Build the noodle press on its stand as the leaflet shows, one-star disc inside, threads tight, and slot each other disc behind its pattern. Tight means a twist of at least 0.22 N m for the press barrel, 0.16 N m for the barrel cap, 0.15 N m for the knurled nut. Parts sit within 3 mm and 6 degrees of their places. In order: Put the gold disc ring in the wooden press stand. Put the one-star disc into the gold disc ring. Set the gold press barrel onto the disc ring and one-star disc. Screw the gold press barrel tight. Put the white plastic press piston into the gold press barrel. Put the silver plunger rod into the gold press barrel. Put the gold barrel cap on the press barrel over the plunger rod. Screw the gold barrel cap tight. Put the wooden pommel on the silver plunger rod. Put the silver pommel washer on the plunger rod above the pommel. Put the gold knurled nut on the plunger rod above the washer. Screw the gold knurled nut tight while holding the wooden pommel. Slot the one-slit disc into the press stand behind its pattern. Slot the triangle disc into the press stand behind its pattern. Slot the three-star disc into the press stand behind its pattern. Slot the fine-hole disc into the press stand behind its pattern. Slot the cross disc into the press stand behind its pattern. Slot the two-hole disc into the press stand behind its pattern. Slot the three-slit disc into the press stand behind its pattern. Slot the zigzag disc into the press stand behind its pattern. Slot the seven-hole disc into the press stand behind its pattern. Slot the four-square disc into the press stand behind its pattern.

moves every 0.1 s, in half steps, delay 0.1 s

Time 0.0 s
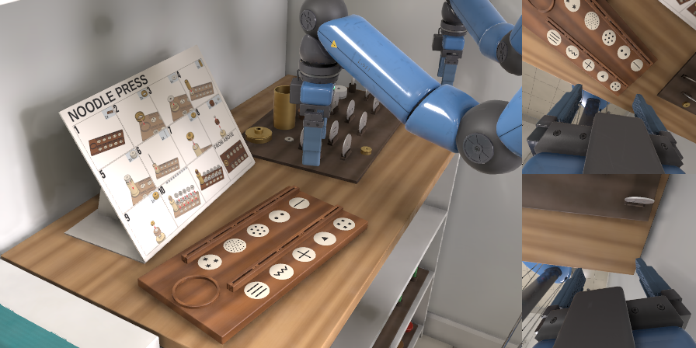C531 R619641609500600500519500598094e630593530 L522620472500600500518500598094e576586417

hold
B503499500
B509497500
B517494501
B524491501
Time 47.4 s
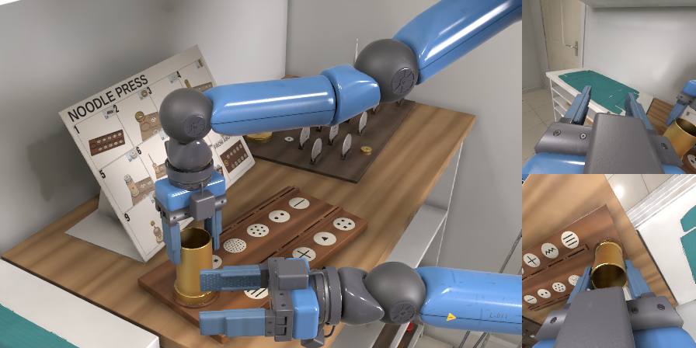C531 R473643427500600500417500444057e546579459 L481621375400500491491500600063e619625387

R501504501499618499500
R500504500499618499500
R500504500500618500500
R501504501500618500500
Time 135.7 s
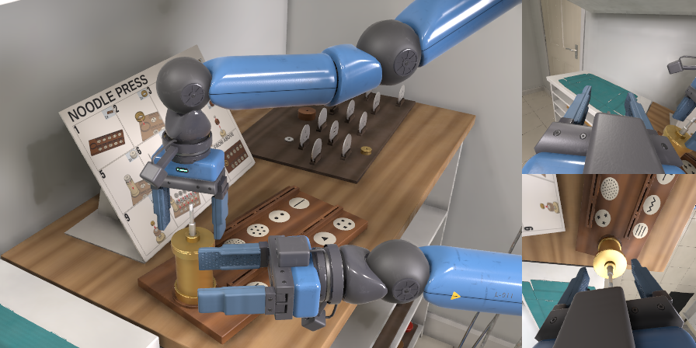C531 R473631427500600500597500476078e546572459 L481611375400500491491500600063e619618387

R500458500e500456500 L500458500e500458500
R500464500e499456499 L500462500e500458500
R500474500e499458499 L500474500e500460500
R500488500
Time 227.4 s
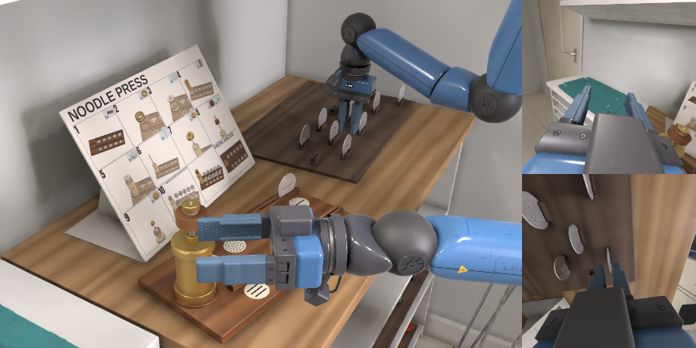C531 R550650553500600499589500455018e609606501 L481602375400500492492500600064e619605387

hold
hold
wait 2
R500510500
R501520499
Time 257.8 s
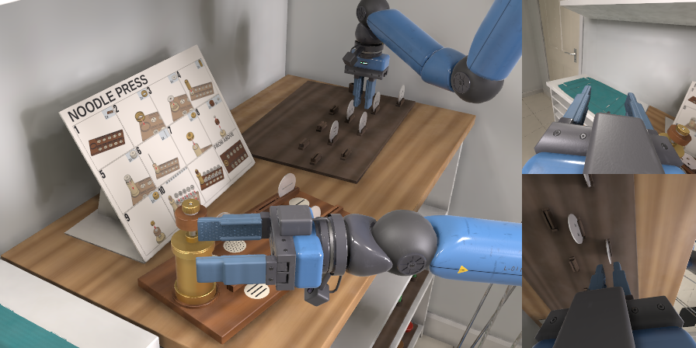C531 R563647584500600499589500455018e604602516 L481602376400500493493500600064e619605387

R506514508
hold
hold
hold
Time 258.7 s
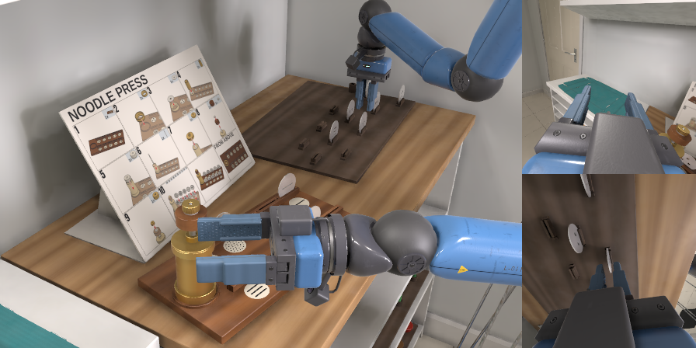C531 R564650585500600500589500455018e604602517 L481602375400500492492500600064e619605387

R500522500
R500526500
R500520500
R500512500
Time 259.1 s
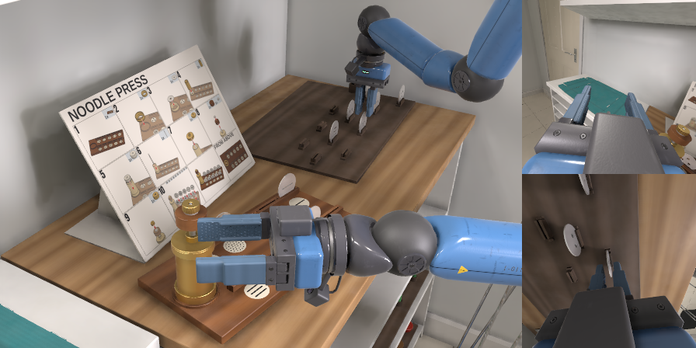C531 R564654585500600500589500455018e605602517 L481602375400500492492500600064e619605387

hold
hold
R501498499500500500482
hold
R500500500
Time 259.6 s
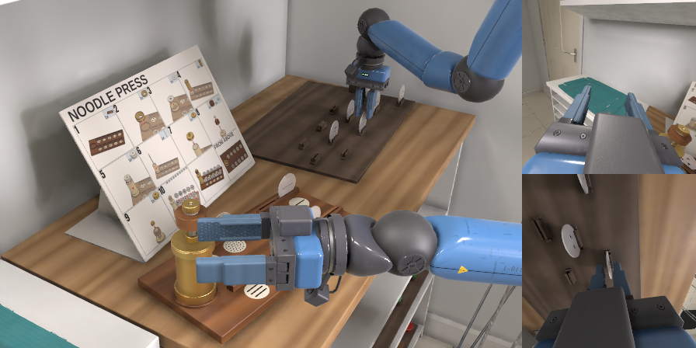C531 R564655585500600500589500455018e605602517 L481602375400500492492500600064e619605387

hold
hold
hold
R500476500
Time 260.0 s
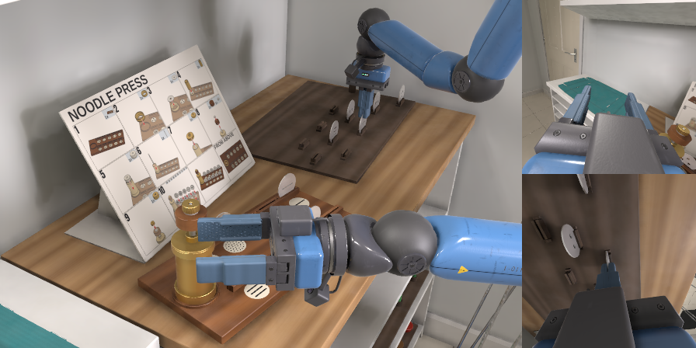C531 R564655585500600500589500455001e605602517 L481602375400500492492500600064e619605387

R498456496
R489464474
R478482444501502501500
R468490417503504500500
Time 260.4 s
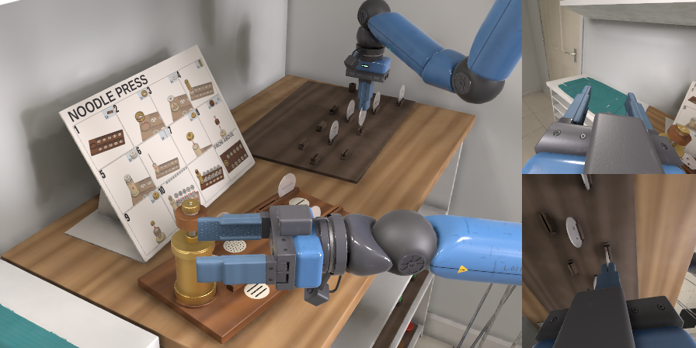C531 R562648581500600500589500454001e605603516 L481602376400500492492500600064e619605387

R460490399503506500500
R458488392501506501500
R458488392501506501500
R457490393501506501500
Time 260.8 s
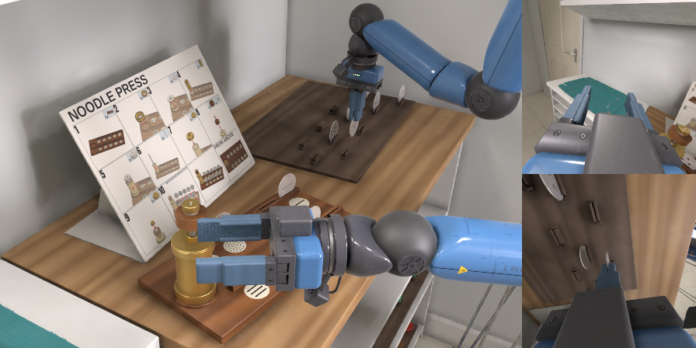C531 R555646562500600502587501451001e608606504 L481602375400500492492500600064e619605387

R455490392501506501500
R456488390500506503500
R456488390500506503500
R456488390500506500500
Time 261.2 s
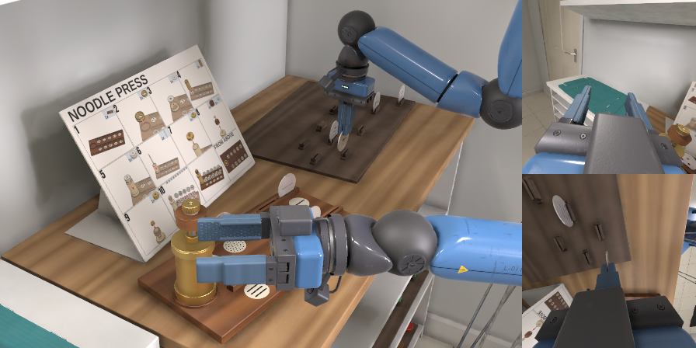C531 R544643535499600505585504447001e612607496 L481602375400500492492500600064e619605387

R456490390500506500500
R454488390500506503500
R454488390500506503500
R454488390502506504500
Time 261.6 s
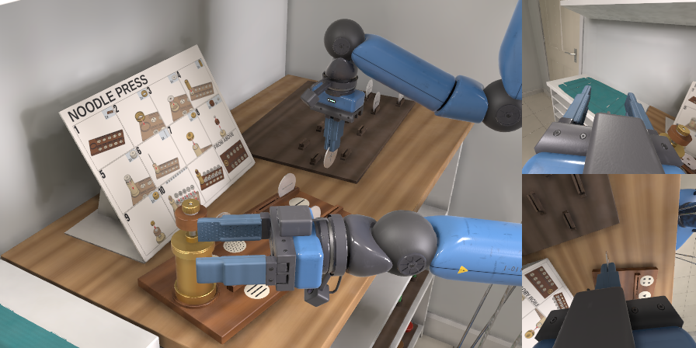C531 R534641511498600506582505443001e611607493 L481602375400500492492500600064e619605387

R454488390500506506500
R454488390500508506500
R454488390499508504500
R454488390499506501500
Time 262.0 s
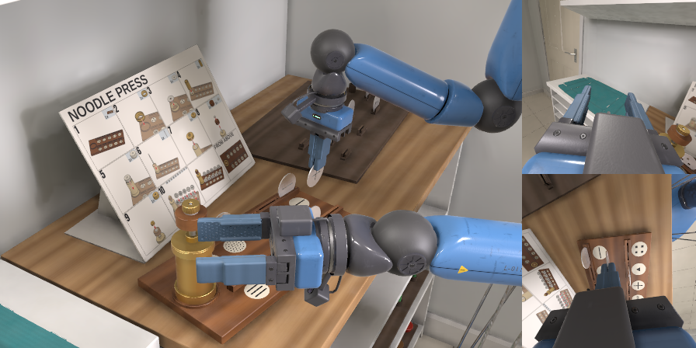C531 R525638487495600508579509439001e604606490 L481602375400500492492500600064e619605387

R455490392500506500500
R461496400501504499500
R465508414501504499500
R476526440
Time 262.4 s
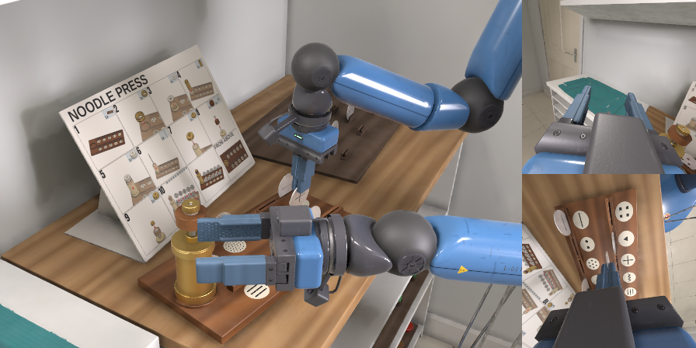C531 R516637465496599509577509436001e592603483 L481602375400500492492500600064e619605387

R486540465499502499500
R492544485
R496538496
R500524500
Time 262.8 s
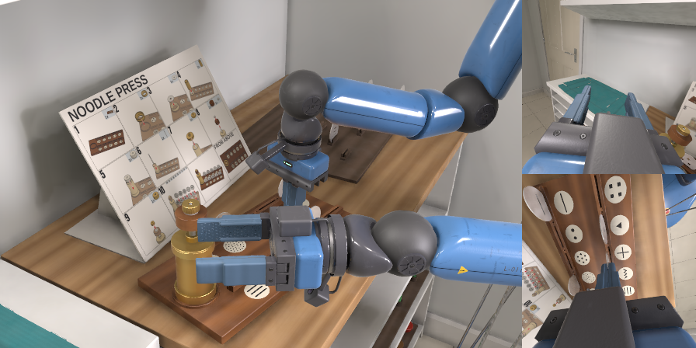C531 R513646458497600509576508435001e588601480 L481602375400500492492500600064e619605387

hold
hold
hold
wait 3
R500502500
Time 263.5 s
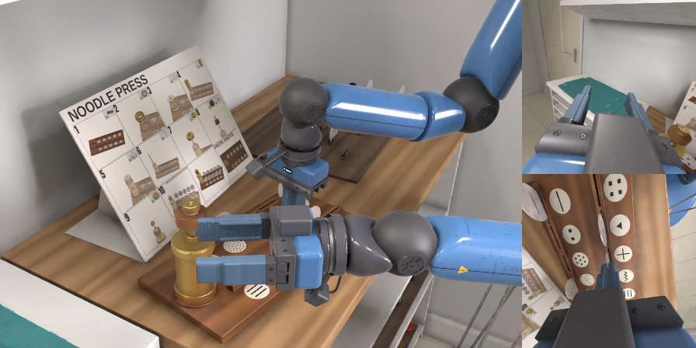C531 R513648458497600509576508435001e589601480 L481602375400500492492500600064e619605387

R500506500
R501506499
R501504499
R503504500
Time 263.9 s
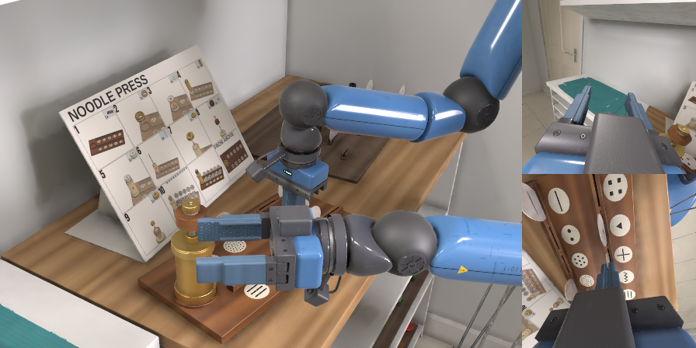C531 R513649458497600509576508435001e589601480 L481602375400500492492500600064e619605387

R504504498
R506504497
R506504497499500499500
R501504499496500496500
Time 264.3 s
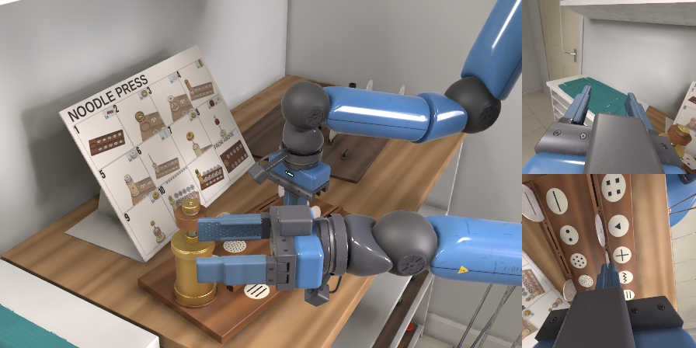C531 R514649458497600509576508435001e590601480 L481602375400500492492500600064e619605387

R499504501495500493500
R497506503495500493500
R497506503494500495500
R496508504494500495500
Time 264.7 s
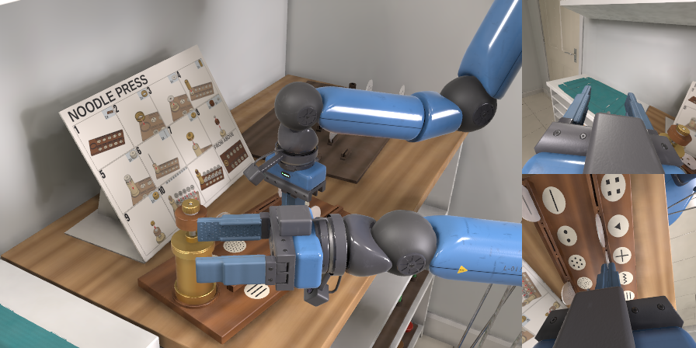C531 R513651458501600506576503435001e588601480 L481602375400500492492500600064e619605387

R496506504
R499504501
R500502500500500500517
R500500500
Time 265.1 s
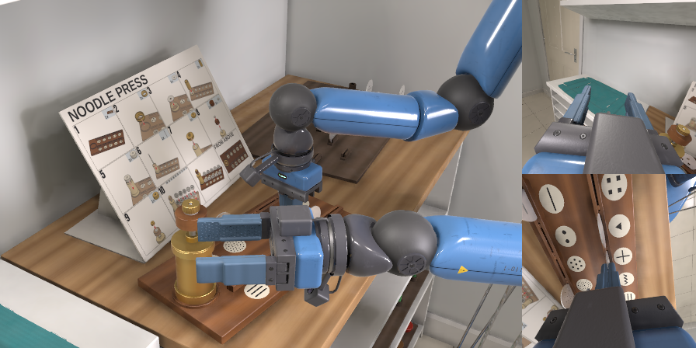C531 R512652458503600504576500435001e587600481 L481602375400500492492500600064e619605387

hold
hold
hold
hold
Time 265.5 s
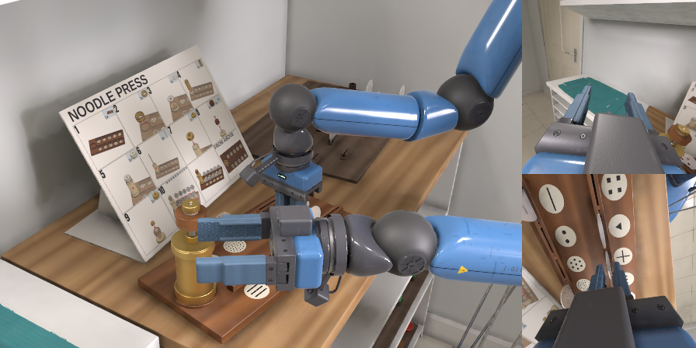C531 R512652458503600504576500435018e587600481 L481602375400500492492500600064e619605387

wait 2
R502474504
R502448510
R507446525
R515456546500498500500
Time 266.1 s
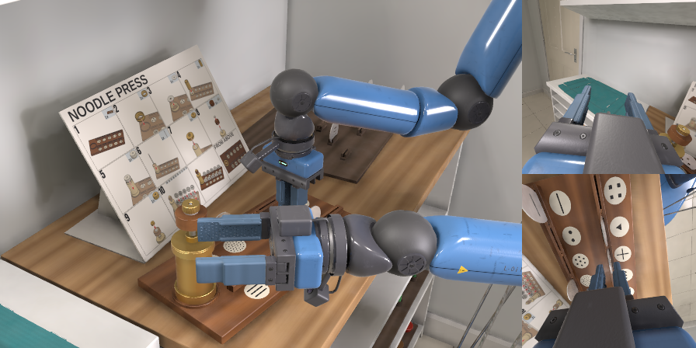C531 R513645460502600504576500435018e587600481 L481602375400500492492500600064e619605387

R525474577499496501500
R532492602499496504500
R535504613500494503500
R538506616500494500500
